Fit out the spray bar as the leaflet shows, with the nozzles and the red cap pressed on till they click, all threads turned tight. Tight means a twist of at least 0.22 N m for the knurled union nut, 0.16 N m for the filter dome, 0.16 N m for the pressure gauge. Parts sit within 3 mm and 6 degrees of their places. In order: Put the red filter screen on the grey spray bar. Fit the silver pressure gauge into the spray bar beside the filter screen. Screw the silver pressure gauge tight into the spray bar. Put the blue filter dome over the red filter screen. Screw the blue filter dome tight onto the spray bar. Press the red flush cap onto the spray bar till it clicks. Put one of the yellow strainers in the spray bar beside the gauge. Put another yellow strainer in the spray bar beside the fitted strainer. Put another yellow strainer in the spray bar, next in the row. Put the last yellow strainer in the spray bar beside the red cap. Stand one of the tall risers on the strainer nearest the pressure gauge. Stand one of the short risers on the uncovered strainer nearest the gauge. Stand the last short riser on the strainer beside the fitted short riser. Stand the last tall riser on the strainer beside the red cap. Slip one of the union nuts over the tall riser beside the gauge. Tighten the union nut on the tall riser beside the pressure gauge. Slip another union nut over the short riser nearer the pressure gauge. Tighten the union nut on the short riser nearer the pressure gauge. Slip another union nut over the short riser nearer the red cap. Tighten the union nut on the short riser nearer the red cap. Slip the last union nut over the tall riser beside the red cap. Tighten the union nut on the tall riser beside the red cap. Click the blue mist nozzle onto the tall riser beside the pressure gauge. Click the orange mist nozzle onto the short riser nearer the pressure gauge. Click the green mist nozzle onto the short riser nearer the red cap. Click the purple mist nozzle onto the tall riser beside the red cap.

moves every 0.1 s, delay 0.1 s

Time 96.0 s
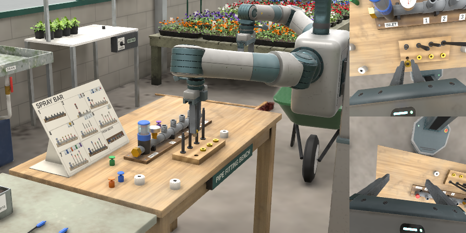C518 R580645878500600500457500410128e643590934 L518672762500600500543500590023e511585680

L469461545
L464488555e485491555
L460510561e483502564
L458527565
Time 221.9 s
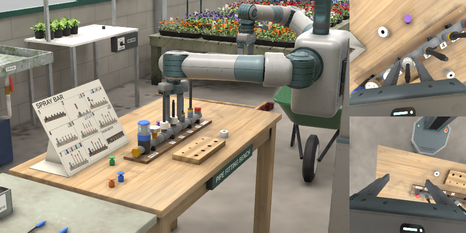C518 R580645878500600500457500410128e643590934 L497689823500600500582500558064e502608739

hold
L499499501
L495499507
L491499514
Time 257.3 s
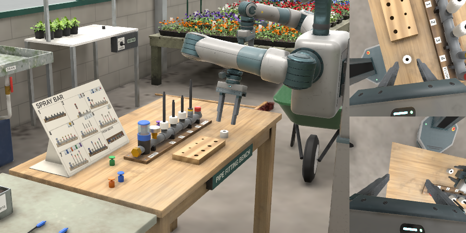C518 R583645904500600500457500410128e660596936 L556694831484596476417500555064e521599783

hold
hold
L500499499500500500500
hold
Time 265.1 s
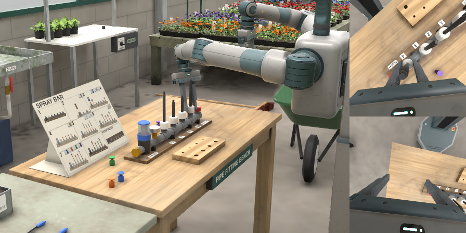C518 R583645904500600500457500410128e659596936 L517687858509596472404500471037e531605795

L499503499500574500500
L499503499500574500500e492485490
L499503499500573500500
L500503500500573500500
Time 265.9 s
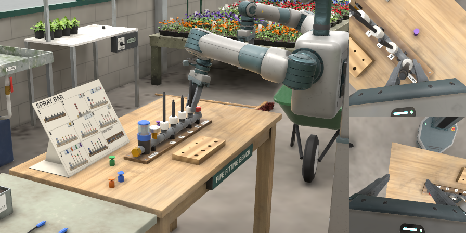C518 R583644904500600500457500410128e659596936 L516687858471595494477500597037e522594783

L501502500500573499500e475495461
L502502500500572499500
L502502500499571500500
L502502499499568500500
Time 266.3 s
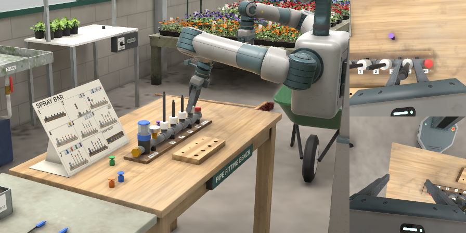C518 R583644904500600500457500410128e659596936 L516687859477595519562500578037e514593770

L502502499500564500500e482513467
L502502499500559500500
L502502498499553500500
L502502498500542500500
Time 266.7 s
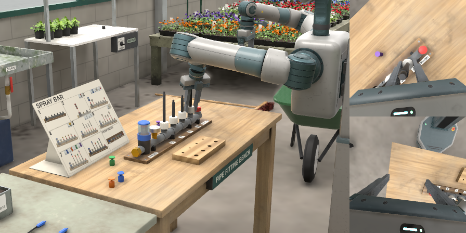C518 R583645904500600500457500410128e660596936 L516687859491595528595500531037e509596760

L502502498500527500500
hold
L501502498
hold
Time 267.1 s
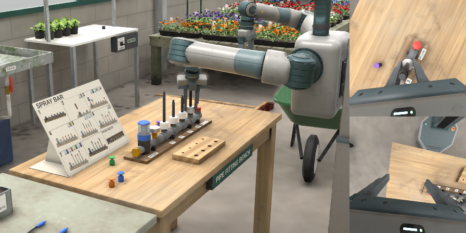C518 R583644904500600500457500410128e660596936 L517687859498595530600500508037e508599758

hold
L501502498499500500511
hold
L500500499500498500500
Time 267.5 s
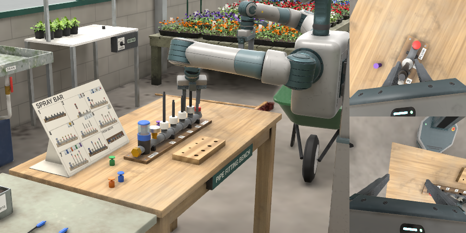C518 R583645904500600500457500410128e660596936 L517688859498596529600500508048e508599758

L500498499500487500500e503494506
L500497498500472500500
L500497498500458501500
L500497498500450501500e510494522
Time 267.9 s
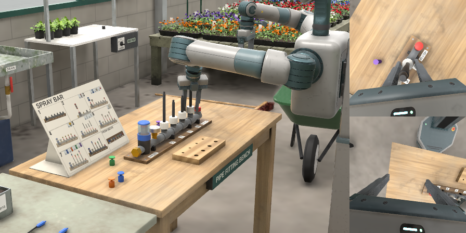C518 R583644904500600500457500410128e660596936 L516688859491596527595500532048e509596760

L500498499500444501500e508517522
L499498499500437500500e508537524
L499500498501431500500
L499499497501426501500
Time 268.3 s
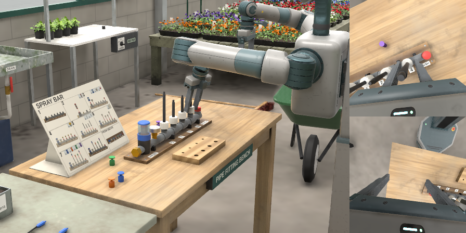C518 R583644904500600500457500410128e660596936 L516688859476596515554500584048e512603768

L500499497500424501500
L501498497500423501500
Re499500500 L502499497500422501500e529510543
Re499500500 L502499496500422501500e529506541
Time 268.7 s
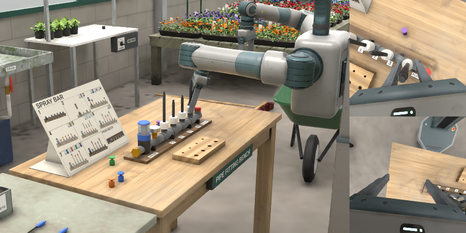C518 R583645904500600500457500410128e660596936 L516688858473596492472500596048e519607781

L502499497499422501500e529506537
L502498497500423501500
L503498498500423500500
L503498498500423500500
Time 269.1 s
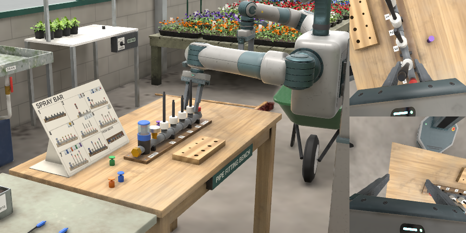C518 R583645904500600500457500410128e659596936 L516687858489596474408500540048e527610791

L503499498500423500500e512513513
L502499498499423500500
L502499499499423500500
L502500499500425500500
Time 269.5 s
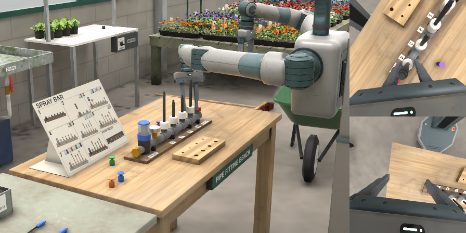C518 R583645904500600500457500410128e659595936 L517687858516596475416500446048e528614793

L501499499500427500500
L501499499500429500500
L501499499500431500500
L501498500500432500500e471506454
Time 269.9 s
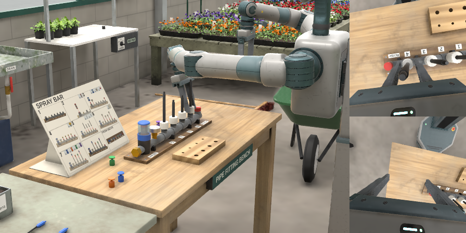C518 R583645904500600500457500410128e660596936 L517688858527596491470500405048e520618781

L501498500500433499500
L501498500501436499500
L501498499501442499500
L501498499501452499460e485499468
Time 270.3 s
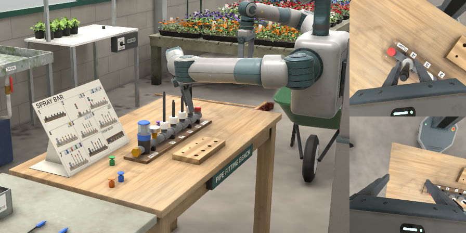C518 R583645904500600500457500410128e660596936 L517688859526596511540500409048e511619766

L501499499501468499460
L501499499500483499490
L501499499500494499490
L501499499500499499490
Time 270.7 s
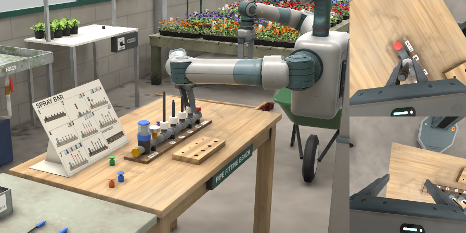C518 R583645904500600500457500410128e660596936 L517687859522596519564500423037e509618761

hold
L501500498500504499500
L501500498500517499500
L501500498500533499500
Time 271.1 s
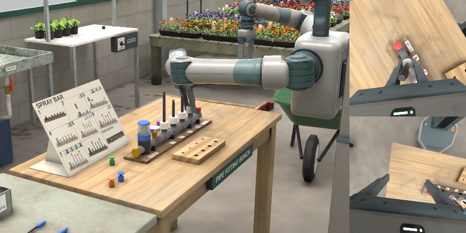C518 R583644904500600500457500410128e660596936 L517687859523596517560500420037e509618762

L501500498500548499500
L501501497500557500500
L501501497500562500500
L501501497500565500500
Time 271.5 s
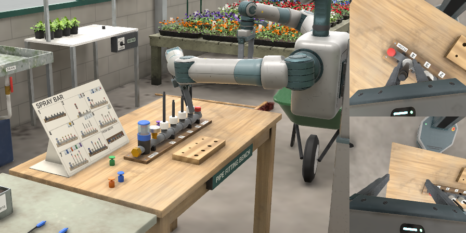C518 R583645904500600500457500410128e660596936 L517687858529596502506500400037e515619773

L501501497500568500500
L500501497500569500500
L500501497500571500500e534493545
L500501497500574500500
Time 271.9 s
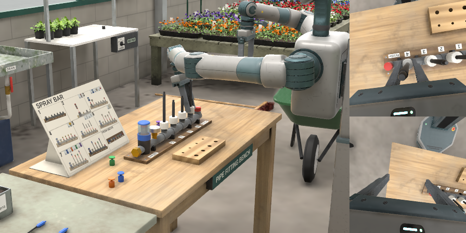C518 R583645904500600500457500410128e659596936 L517688858522596482436500423037e525618788

L499501497500576500500
L499501498500578500500e512492514
L499501498500578501500
L499501498500578501500
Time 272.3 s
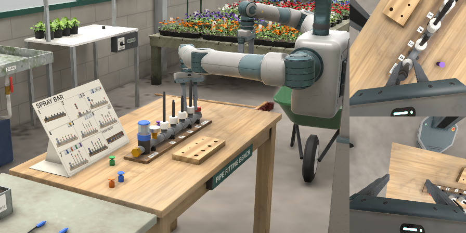C518 R583645904500600500457500410128e659595936 L517688858501596471400500498037e529614793

L499501499500578501500e487487487
L499501499500578501500
L499501499500578500500
L500501500500578500500
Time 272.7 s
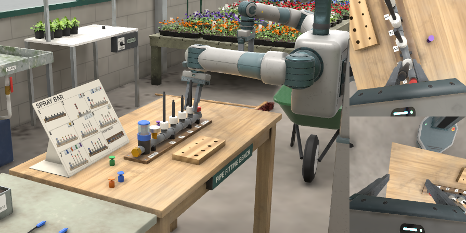C518 R583645904500600500457500410128e660595936 L516688858476596483443500582037e523610787

L500501500500578500500
L500501500500578500500
L501501500500578500500
L501501500500576500500
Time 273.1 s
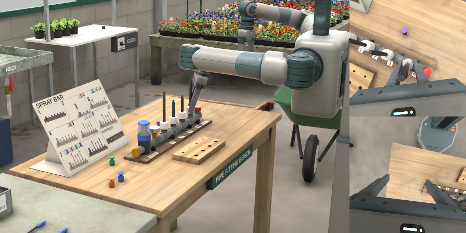C518 R583644904500600500457500410128e660595936 L516688858471596504516500599037e515608774

L501501500500573500500
L502501500501569500500
L502501499500566500500e485502468
Re499501500 L502501499500561500500e490498475
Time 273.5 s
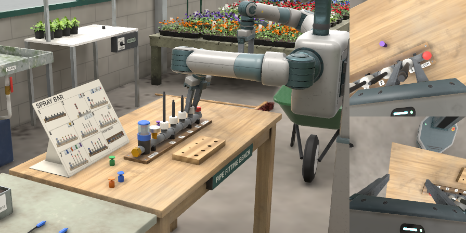C518 R583644904500600500457500410128e660595936 L516688859483596523581500558037e509608761

L502501499500555500500
L502501499501541500500
L501501498501525500500
hold
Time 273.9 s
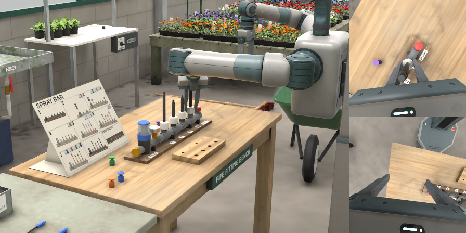C518 R583645904500600500457500410128e660596936 L517688859496596529599500512037e507608756

L501501498
hold
hold
L501501498500500500511
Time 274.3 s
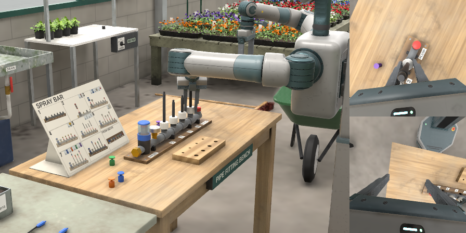C518 R583645904500600500457500410128e660596936 L517688859497596529600500508037e507608756

hold
hold
hold
L500499499500496500500
L500498499500484500500
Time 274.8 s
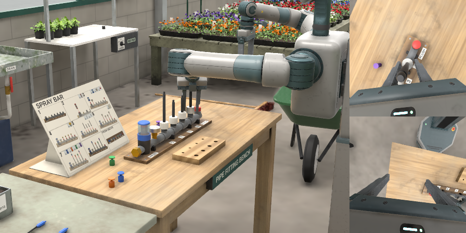C518 R583645904500600500457500410128e660596936 L517688859497596529600500508048e507609756

L500498499500469500500
L500497499500455500500
L500498499501445500500
L499498498501439500500
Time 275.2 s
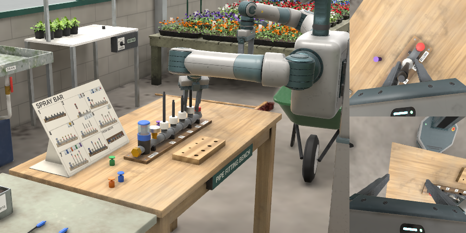C518 R583644904500600500457500410128e660596936 L516688859488596526591500542048e508607760

L499499498500434500500
L499499498500430501500
L500499497500427501500
L500499497500424501500
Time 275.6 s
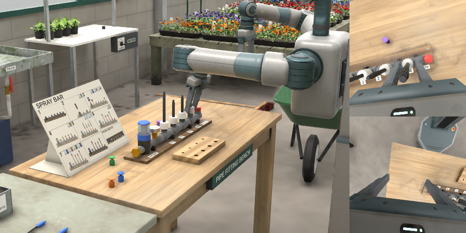C518 R583645904500600500457500410128e660596936 L516688859474596511539500592048e513608772

L501498497500423501500e528510544
L502498497500422501500
L502498497500423501500
L502499497500423501500e527513534
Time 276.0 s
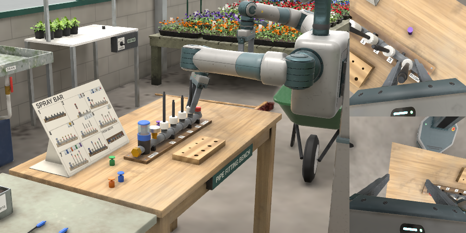C518 R583644904500600500457500410128e660595936 L516688858474596487455500589048e522611785

L502499497500423501500
L503499497500422500500
L503499497500422500500
L503499498500423500500e510510510
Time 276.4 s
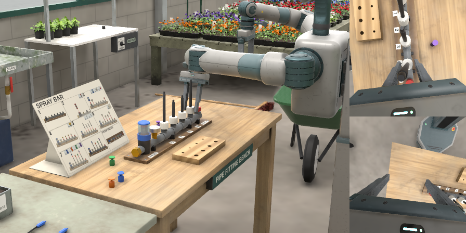C518 R583645904500600500457500410128e660595936 L516688858494596472403500523048e528615792

L502500498499423500500
L502499499499424500500
L502499499500426500500e484510481
L501499499500428500500
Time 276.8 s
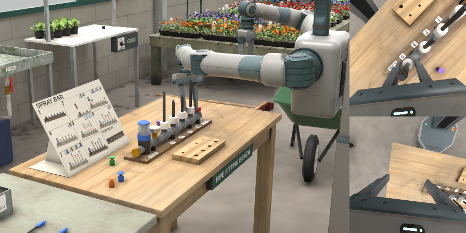C518 R583645904500600500457500410128e660595936 L517688858519596478426500433048e526618790

L501499499500430500500e472508463
L501498500500431500500
L501498500500432499500
L501498500501433499500
